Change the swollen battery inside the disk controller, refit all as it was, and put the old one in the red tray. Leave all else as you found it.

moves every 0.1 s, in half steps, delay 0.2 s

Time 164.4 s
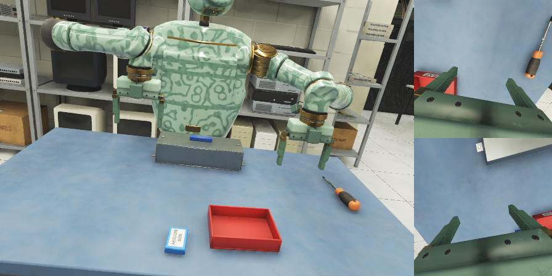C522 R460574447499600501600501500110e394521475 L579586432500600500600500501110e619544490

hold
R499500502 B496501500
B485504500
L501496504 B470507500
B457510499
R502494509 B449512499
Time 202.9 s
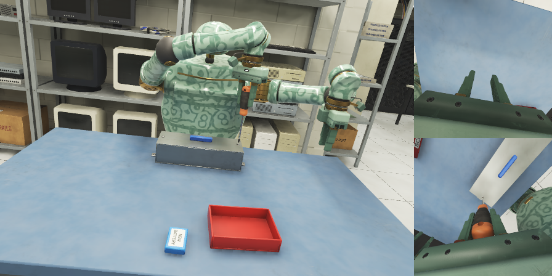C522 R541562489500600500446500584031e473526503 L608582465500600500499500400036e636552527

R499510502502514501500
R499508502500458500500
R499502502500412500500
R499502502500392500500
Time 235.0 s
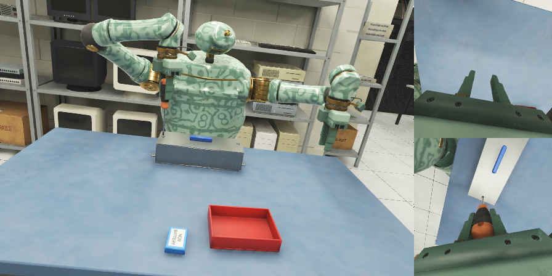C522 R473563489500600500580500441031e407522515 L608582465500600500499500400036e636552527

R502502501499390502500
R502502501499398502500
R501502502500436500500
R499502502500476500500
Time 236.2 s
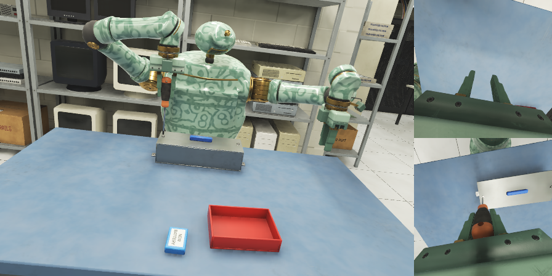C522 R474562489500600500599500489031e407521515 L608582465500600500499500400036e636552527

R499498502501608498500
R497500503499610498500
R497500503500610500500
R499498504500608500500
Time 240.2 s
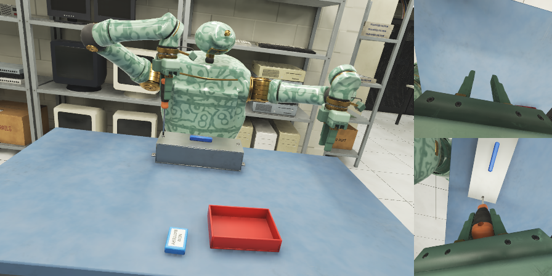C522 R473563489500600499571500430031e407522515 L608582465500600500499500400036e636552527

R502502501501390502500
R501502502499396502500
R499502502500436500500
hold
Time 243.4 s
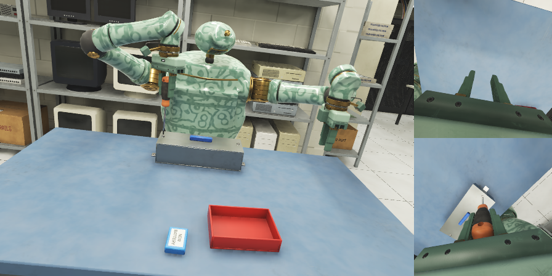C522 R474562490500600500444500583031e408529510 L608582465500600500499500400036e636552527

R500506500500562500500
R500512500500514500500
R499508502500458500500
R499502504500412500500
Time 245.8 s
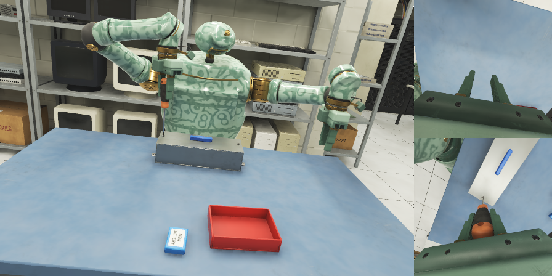C522 R473563489500600500587500451031e407522515 L608582465500600500499500400036e636552527

R502502501502434501500
hold
hold
R499504502500498500500
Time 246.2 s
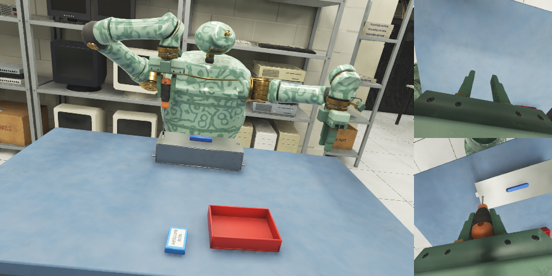C522 R474563489500600500600500498031e408521515 L608582465500600500499500400036e636552527

hold
R498502501500502500500
R498496501501516498500
R498488501500536500500
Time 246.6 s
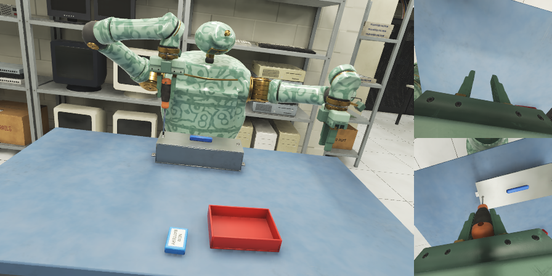C522 R474563489500600500600500498031e407521515 L608582465500600500499500400036e636552527

R498488501500566500500
R499494502501594498500
R497500503501606498500
R497500503501608498500
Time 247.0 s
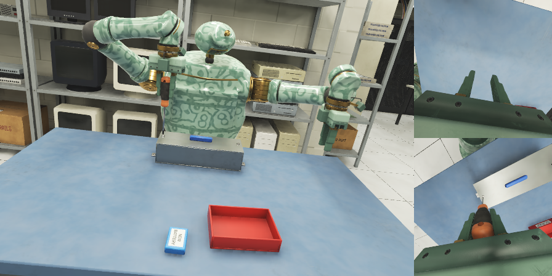C522 R473561489500600500592500461031e407521515 L608582465500600500499500400036e636552527

R499498504500610500500
R499498504502610501500
R499498504501610498500
R499498504501608498500
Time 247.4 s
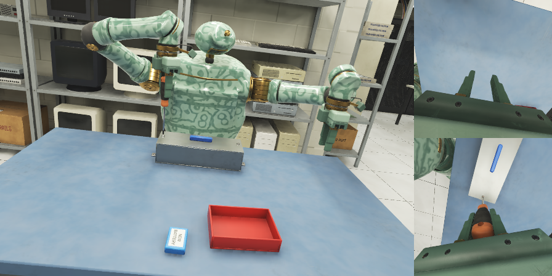C522 R473561489499600500523500403031e407522515 L608582465500600500499500400036e636552527

R501500504500608500500
R501500504500610500500
R501498504500610500500
R501498504501608498500
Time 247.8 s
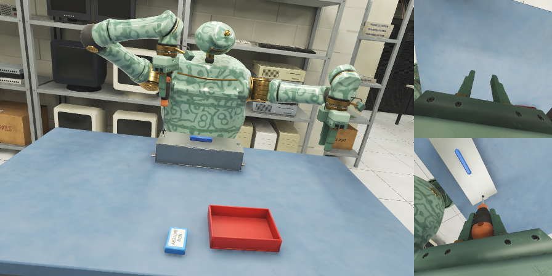C522 R473561490500600500452500412031e407524514 L608582465500600500499500400036e636552527

R503498503501608498500
R504498501500610500500
R504500501500610500500
R502500501500608500500e501504496
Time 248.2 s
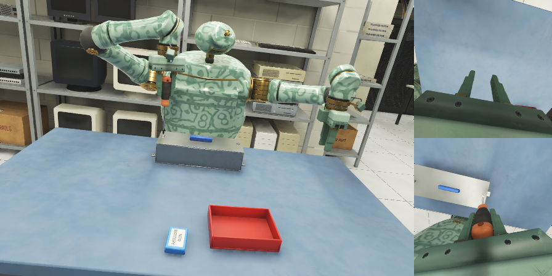C522 R473561490500600500403500477031e407526512 L608582465500600500499500400036e636552527

R502498501502608499500
R502498501501610498500
R502500501500610500500
R502500499500608500500
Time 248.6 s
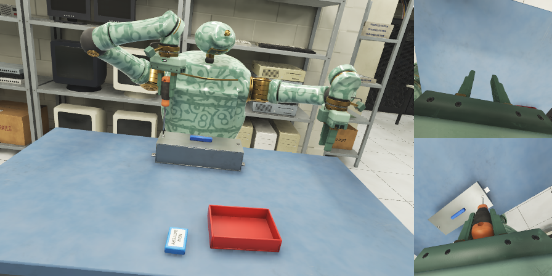C522 R474561490500600500424500565031e408527511 L608582465500600500499500400036e636552527

R502498499501608498500
R500500500501602498500
R500506500502564501500
R500512500502514501500
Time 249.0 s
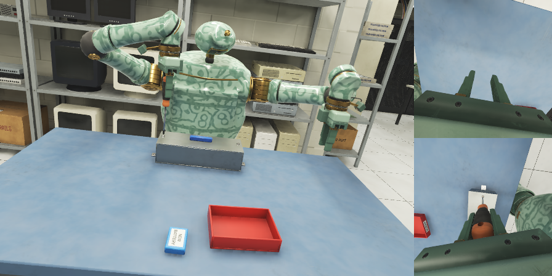C522 R474561490500600500495500600031e408530509 L608582465500600500499500400036e636552527

R499508502500456500500
R498502506500412500500
R498502506500392500500
R499502504500390500500
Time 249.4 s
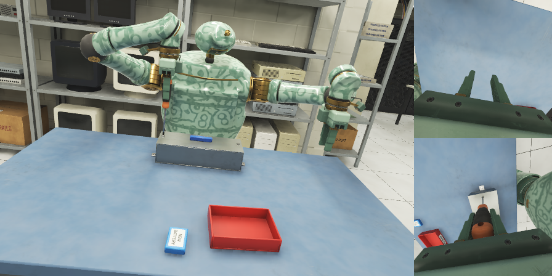C522 R474563490500600500480500598031e408530509 L608582465500600500499500400036e636552527

R499502504502390501500
R499502504500388500500
R497502503500388500500
R497502503500388500500
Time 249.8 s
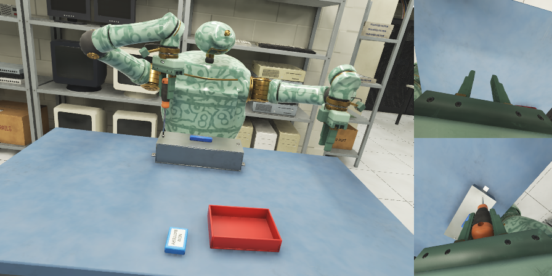C522 R474563490500600500415500552031e407527511 L608582465500600500499500400036e636552527

R497502503502390501500
R498502501502388501500
R498502501500388500500
R498502501500390500500
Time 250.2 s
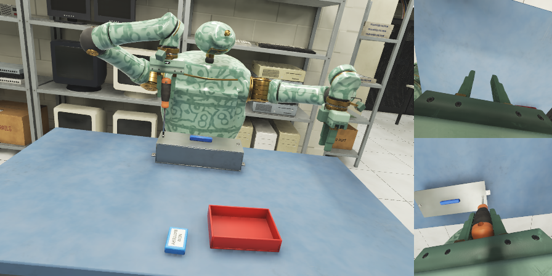C522 R473563490500600500404500471031e407525513 L608582465500600500499500400036e636552527

R498502499499390502500
R498502499501388502500
R498502499501388502500
R498502499500388500500
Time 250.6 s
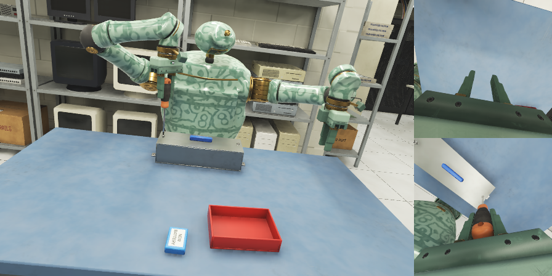C522 R473563490500600500467500406031e407523514 L608582465500600500499500400036e636552527

R500502500500390500500
R500502500499390502500
R501502498499388502500
R502502499501388502500
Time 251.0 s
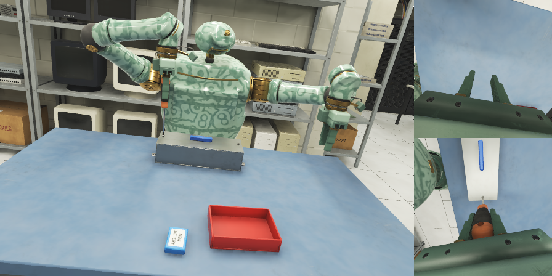C522 R473563489500600499538499407031e407522515 L608582465500600500499500400036e636552527

R502502501499388502500
R502502501500388500500
R502502501500390500500
R502502501500398500500
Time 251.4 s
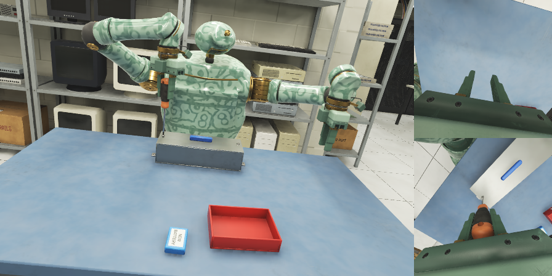C522 R474563489500600499597500477031e407521515 L608582465500600500499500400036e636552527

R502502501500434500500
hold
hold
R499502502500498500500
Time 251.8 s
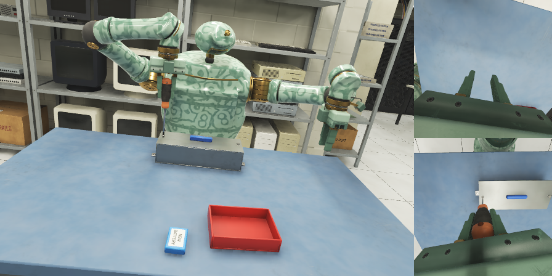C522 R474563489500600500597500525031e408521515 L608582465500600500499500400036e636552527

hold
R499498502
R498478501500502500500
R491458502500506500500
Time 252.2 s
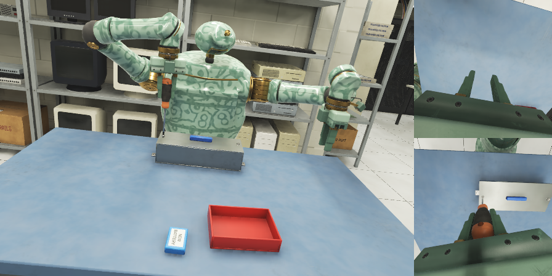C522 R474563489500600499597500526031e408520516 L608582465500600500499500400036e636552527

R474456503500518500500
R456466501500530500500 L497498503
R446480500500534500500 L477500506
R444490500500536500500 L455500511
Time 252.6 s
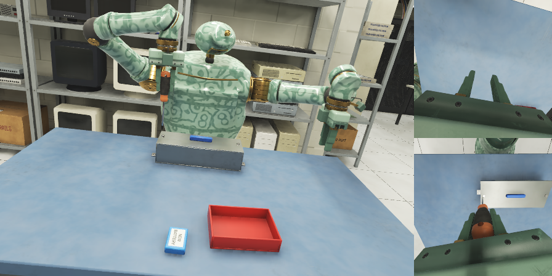C522 R470555489500600500599500516031e405517520 L608582465500600500499500400036e636552527

R446496500500536500500 L428500518
R446498500500536500500 L408500522
R446496500500536500500 L401502524
R446496500500536500500 L398502526
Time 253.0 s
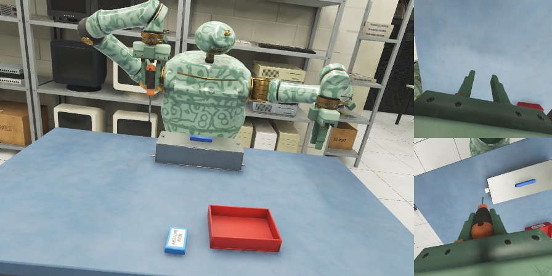C522 R458553489500600500599500488031e397519526 L596583468500600500499500400036e634550524

R446496500499536502500 L398502526
R446496500501536502500 L396502525
R448496501500536500500 L396502525
R446496500500536500500 L398502526
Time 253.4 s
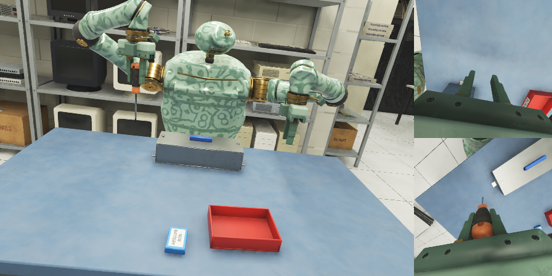C522 R444553489500600500591500458031e391522532 L571583474501600499499499400036e627547516

R446496500500536500500 L398500526
R448496501500536500500 L399500524
R448496501500536500500 L399502524
R450496500500534500500 L399502524502498501500e427488457
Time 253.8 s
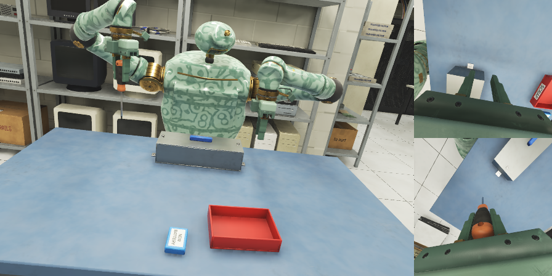C522 R434552489500600500578500437031e386524538 L551584479501600500499500400036e614542506

R460496501499526502500 L399502524e418490459
R473498500499518502500 L397502523499500502500e413492463
R487498500500510500500 L399502524
L403500523
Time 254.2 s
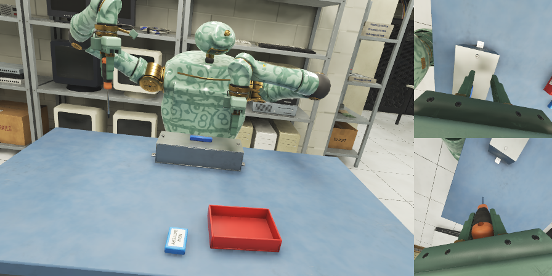C522 R423552488500600500560500420031e384526542 L526585484501600500500500400036e596539497

R499498502 L423500519
L448500512
L475500507
hold
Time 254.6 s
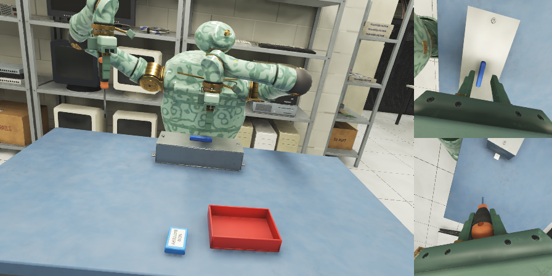C522 R423552488500600500559500419031e384526542 L510585488501600500500500400036e580537494

hold
L500500500
L500502500
L500514500
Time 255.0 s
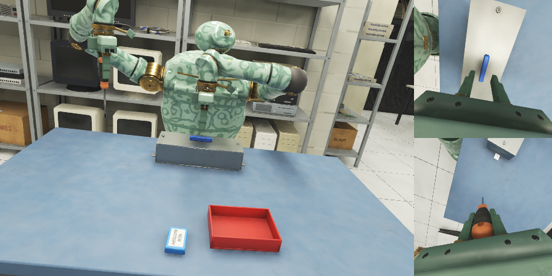C522 R423552488500600500559500419031e384526542 L508585489500600500500500400036e580537494

L501530498
L502538499500498500500
L502542501
L500538500
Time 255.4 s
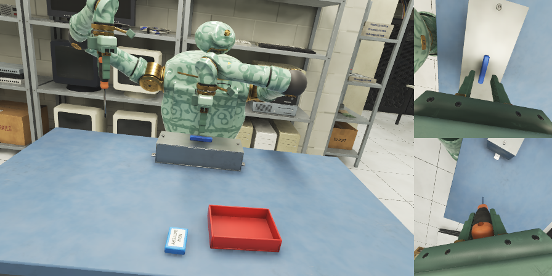C522 R423552488500600500559500419031e384526542 L508590488500600500500500400036e580541493

L500530500
L501516502
L501504502
hold
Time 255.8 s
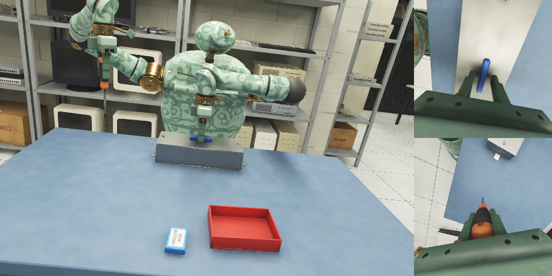C522 R423552488500600500559500419031e384526542 L508598488500600500501500400036e580545492

L500498500500500500464
hold
hold
hold
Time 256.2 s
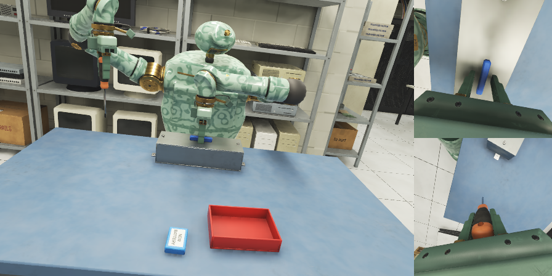C522 R423552488500600500559500419031e384526542 L508598488500600500501500400013e580545492

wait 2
L500494500
L500490500
L500488500
L500490500
hold
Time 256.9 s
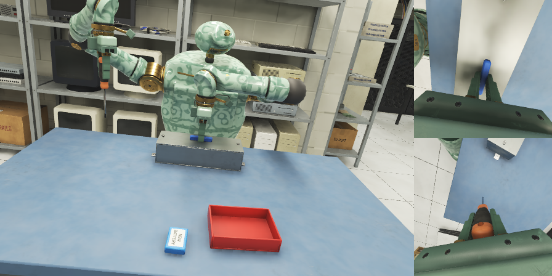C522 R423552488500600500559500419031e384526542 L508597488500600500501500400014e580545492

L501494502
L501492502
L499492502
hold
